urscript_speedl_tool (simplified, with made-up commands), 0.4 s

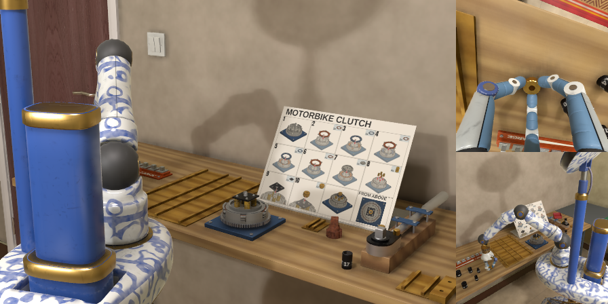R -370 677 1936, 1 100 -1, -62 1 78, 23, tips 0 -20 146, 17 10 146, -17 10 145. Base. Camera 693, 0 28 96, 100 0 0

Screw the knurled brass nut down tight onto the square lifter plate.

speedl(in_tool([-0.018, -0.052, -0.119, 0.00, 0.00, -0.02]), a=5)
rq_move(239)
set_thumb([0.000, 0.000, 0.000])
set_index([-0.002, 0.000, -0.003])
set_middle([0.006, -0.004, -0.004])
set_base([0.000, 0.000, 0.000])
